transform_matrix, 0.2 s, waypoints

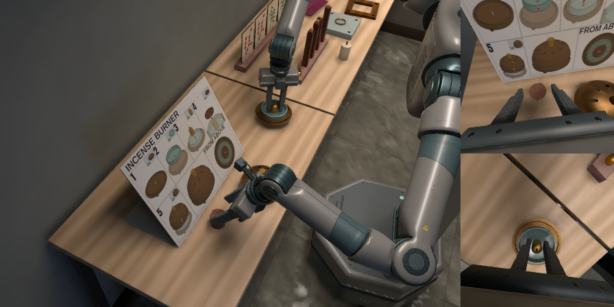R 543 37 843, 0 0 -100, -93 -38 0, 32. L 575 540 875, 56 -10 -83, -18 -98 0, 75. Camera 370 1192 1867, 19 -65 -74, -95 -30 3
right matrix: 0.380 -0.925 -0.001 0.543 -0.925 -0.380 -0.001 0.037 0.000 0.002 -1.000 0.843; gripper: 0.032
left matrix: 0.813 -0.176 0.556 0.575 -0.144 -0.984 -0.100 0.540 0.564 0.001 -0.825 0.875; gripper: 0.075

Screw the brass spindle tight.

right matrix: 0.848 -0.530 -0.001 0.543 -0.530 -0.848 -0.003 0.037 0.001 0.003 -1.000 0.845; gripper: 0.040
left matrix: 0.813 -0.175 0.556 0.575 -0.144 -0.984 -0.100 0.540 0.565 0.001 -0.825 0.876
